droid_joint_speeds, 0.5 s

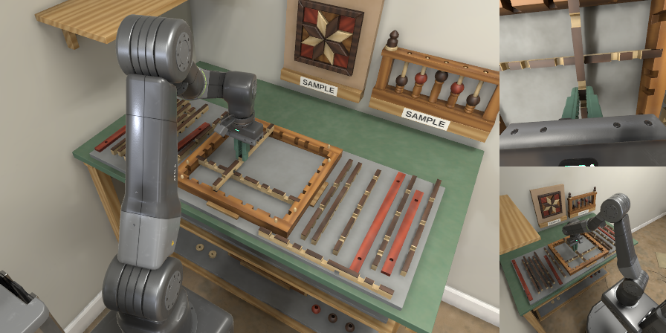R joints -18 36 86 1 59 -163, 544 89 890, -3 0 -100, 0 100 0, 11. Torso joints 395. Base. Camera -165 -384 1661, 61 39 -69, 53 -85 -1

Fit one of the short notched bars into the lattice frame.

[-0.01, 0.01, 0.06, -0.02, -0.13, 0.02, 1.00, 0.000, 0.000, 0.000, 0.000]
